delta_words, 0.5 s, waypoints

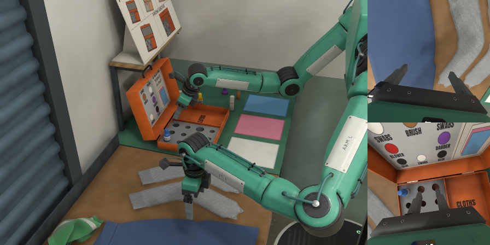R -49 890 1406, -40 91 13, 31 0 95, 36. L 11 885 888, 0 100 0, 32 0 95, 110. Base. Camera 999, -2 55 83, 100 3 0

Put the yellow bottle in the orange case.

R right 89 down 1 away 179 L right 0 B500500500
